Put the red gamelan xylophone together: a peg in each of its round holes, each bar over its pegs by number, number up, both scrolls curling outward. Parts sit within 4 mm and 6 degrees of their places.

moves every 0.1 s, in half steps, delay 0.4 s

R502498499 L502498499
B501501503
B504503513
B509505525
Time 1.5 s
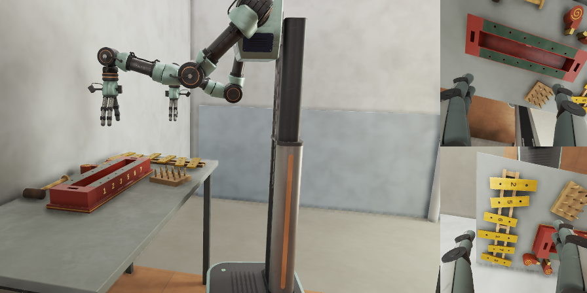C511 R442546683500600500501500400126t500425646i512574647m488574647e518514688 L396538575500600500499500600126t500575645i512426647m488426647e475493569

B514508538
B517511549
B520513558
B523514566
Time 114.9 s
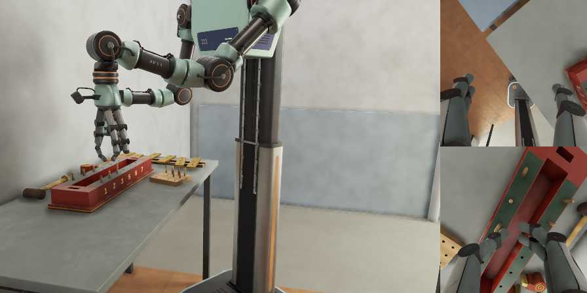C511 R391575577495599490406492467014t500484645i512515647m488515647e455513634 L429538459500600500436500577126t500575645i512426647m488426647e494493504

R519498512
R512498508
hold
R504498501
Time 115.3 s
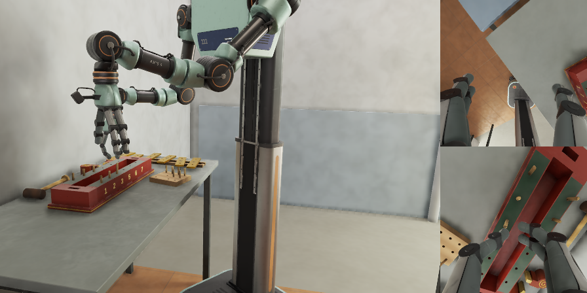C511 R395574580495599490406492467014t500484645i512515647m488515647e458513639 L429538459500600500436500577126t500575645i512426647m488426647e494493504

hold
hold
hold
hold
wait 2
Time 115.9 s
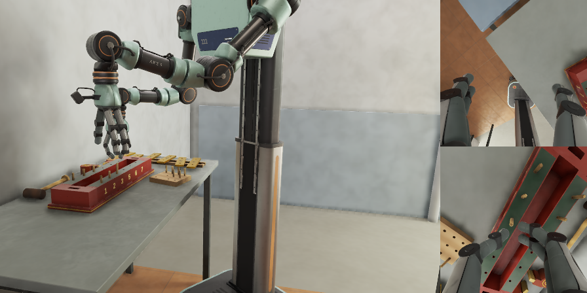C511 R397574581495599490406492467014t500484645i512515647m488515647e459513640 L429538459500600500436500577126t500575645i512426647m488426647e494493504

R497504495505498491500
R491508489508498479500
R488508486510498474500
R488506486510498474500
R493506489508498479500
R499508496503500489500
R504510501502500494500
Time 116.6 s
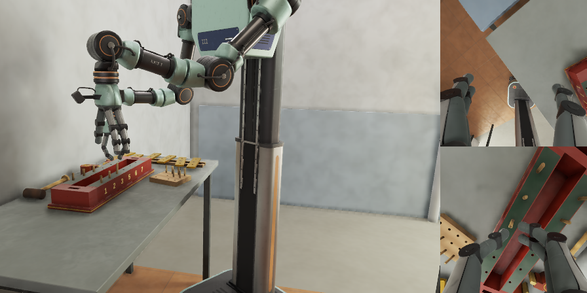C511 R395576579507600494406505466014t500484645i512515647m488515647e453513633 L430538459500600500436500577126t500575645i512426647m488426647e494493504

R503508503
R502504501
hold
hold
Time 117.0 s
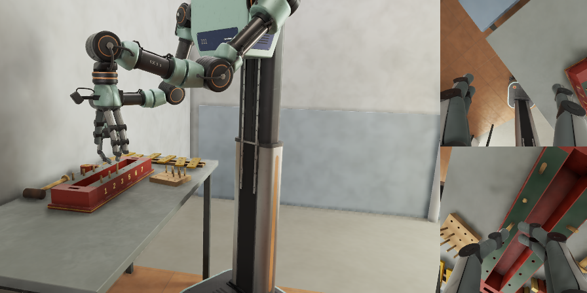C511 R394578578518598498408517466014t500484645i512515647m488515647e447512627 L429538459500600500436500577126t500575645i512426647m488426647e494493504

hold
R500502500
R498504499
R498502499
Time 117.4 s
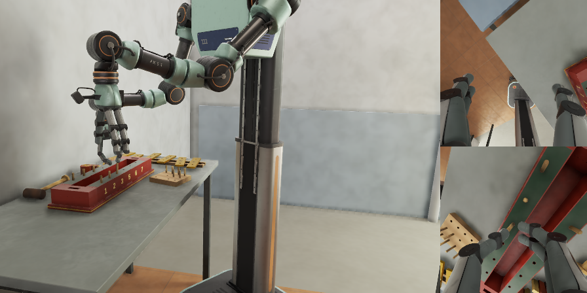C511 R394579578518598498408517466014t500484645i512515647m488515647e447513627 L429538459500600500436500577126t500575645i512426647m488426647e494493504

hold
hold
hold
R501504502
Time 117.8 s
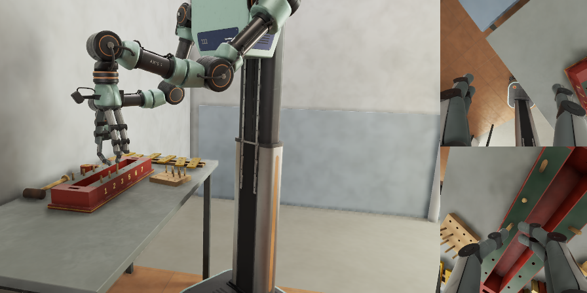C511 R394580578518598498408517466015t500483646i512515647m488515647e446512626 L430538459500600500436500577126t500575645i512426647m488426647e494493504

R501508502t500502500
hold
hold
hold
